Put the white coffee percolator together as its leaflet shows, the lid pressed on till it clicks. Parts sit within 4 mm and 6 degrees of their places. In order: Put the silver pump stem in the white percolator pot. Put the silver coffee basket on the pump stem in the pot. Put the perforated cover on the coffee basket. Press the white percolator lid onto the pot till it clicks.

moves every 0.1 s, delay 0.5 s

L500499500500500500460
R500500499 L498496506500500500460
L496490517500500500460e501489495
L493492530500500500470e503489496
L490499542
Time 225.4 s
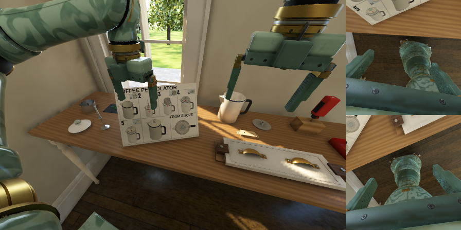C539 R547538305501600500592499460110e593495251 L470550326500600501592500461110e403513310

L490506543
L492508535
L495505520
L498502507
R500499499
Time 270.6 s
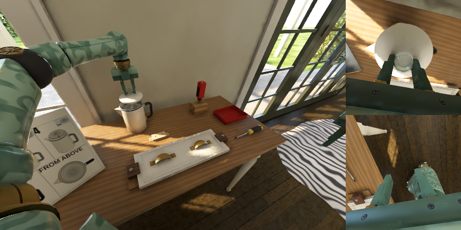C539 R628582303500600500535500406044e625523230 L441574383500600500593500537033e410523318

L499507499
L499510500
L499513500
L499513500
hold
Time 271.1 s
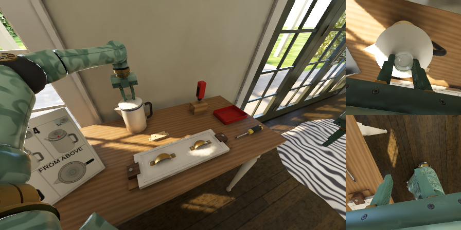C539 R628582303500600500535500406044e625523230 L440581380500600500593500538033e406526317

hold
L499509500
L499505499
L499500499
L500497499
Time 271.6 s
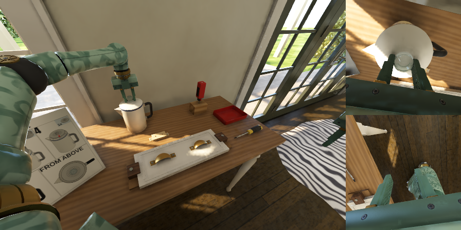C539 R628582303500600500535500406044e625523231 L440582381500600501593499538033e406527318

L500496499
hold
hold
L500496499500500500523
hold
hold
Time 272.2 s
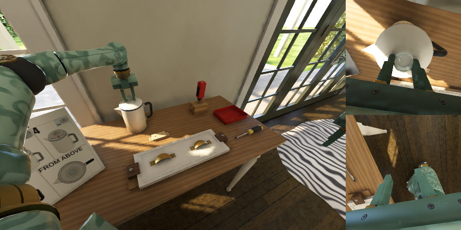C539 R628581303500600500535500406044e625523230 L441581380500600501593499538033e406526317

hold
L500495499
L500483499
L501471495
L502465488e498481493
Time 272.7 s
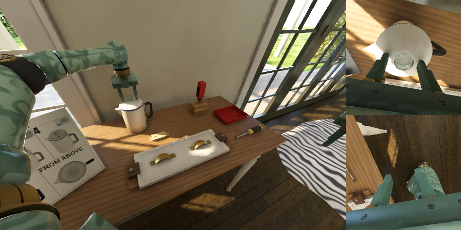C539 R628581303500600500535500406044e625523231 L441580380500600501593499537056e406526317

L505465479500500500520
L508469469
L509475463
L509479462
L509484466
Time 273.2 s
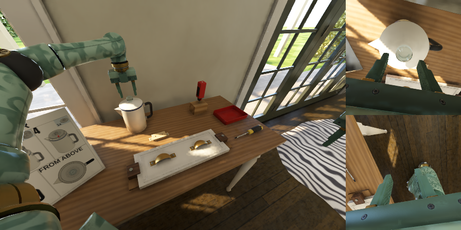C539 R628581303500600500535500406044e625523230 L441572379501600501593499537056e406523316

L507488473
L504493483
L502497492
hold
hold
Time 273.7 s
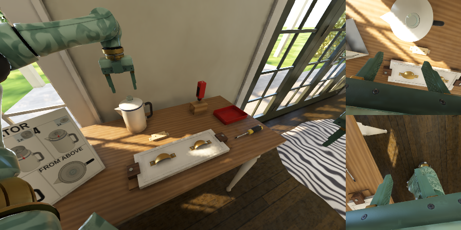C539 R628581303500600500535500406044e625523231 L446557362501600502593499537076e400515309

hold
hold
hold
hold
hold
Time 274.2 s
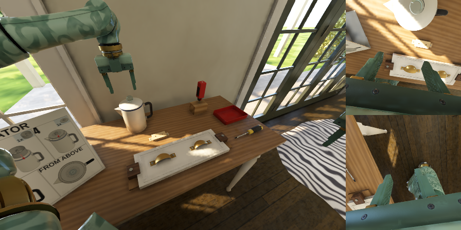C539 R628581303500600500535500406044e625523230 L448555356501600501593499537076e397513306

hold
hold
hold
hold
hold
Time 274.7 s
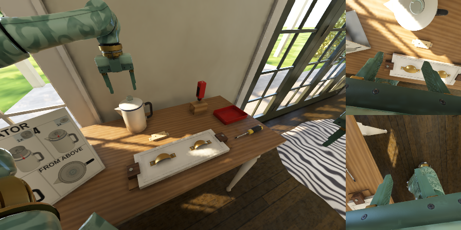C539 R628581303500600500535500406044e625523230 L448555356501600501593499537076e397513306

hold
hold
hold
hold
hold
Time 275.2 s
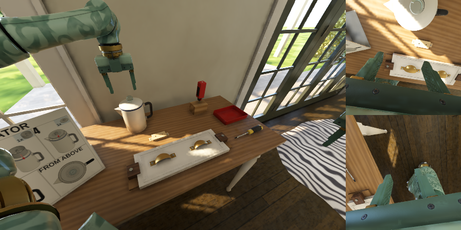C539 R628581303500600500535500406044e625523230 L448555356501600501593499537076e397513306

done
